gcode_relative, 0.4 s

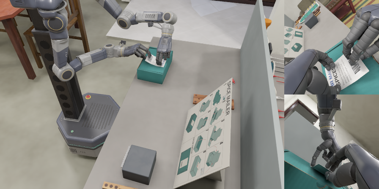R 479 -22 101, 87 -13 -48, 47 -7 88, 5, tips 15 36 124, 24 55 125, 7 56 125, -10 43 56, -22 42 50. L 552 -30 90, 0 -1 -100, 11 99 -1, 44, tips 15 -17 124, 24 -76 125, 6 -76 125, -9 -40 66, -21 -39 60. Base. Camera 656 -1137 942, -13 69 -72, 98 18 -1

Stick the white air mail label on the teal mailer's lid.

T1 G91 G1 X0.7 Y0.0 Z0.2 A0.0 B0.0 C0.0 S22.0
T1 M100 (thumb) -0.1 -9.2 -0.8
T1 M100 (index) 0.0 4.9 0.0
T1 M100 (middle) -0.1 5.2 0.0
T1 M100 (ring) 0.2 -2.9 8.0
T1 M100 (little) -0.6 -1.5 5.8
T2 G91 G1 X0.3 Y0.1 Z-0.2 A0.0 B0.0 C0.0 S44.0
T2 M100 (thumb) 0.1 -1.4 0.7
T2 M100 (middle) -1.0 -0.6 0.1
